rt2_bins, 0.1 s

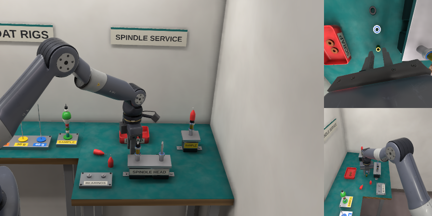R 591 177 50, -1 0 -100, -4 -100 0, 26. Base. Camera 186 -1042 921, 34 81 -48, 93 -36 6

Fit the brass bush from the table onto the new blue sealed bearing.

0 129 128 122 128 128 128 194 128 128 128
